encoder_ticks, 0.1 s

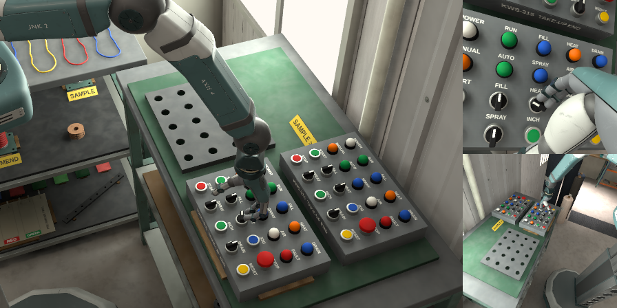R joints 40 71 79 30 6, 462 -312 123, -42 44 -80, 55 -57 -61, 79, tips 15 0 125, 21 94 126, 4 94 125. Torso joints 939. Camera -113 -1072 1276, 41 56 -72, 82 -58 2
2503,2856,2950,2390,2120,79,15,0,125,21,94,126,4,94,125,939

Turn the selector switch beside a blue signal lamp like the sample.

2505,2850,2965,2380,2316,79,15,0,125,21,94,126,4,94,125,939
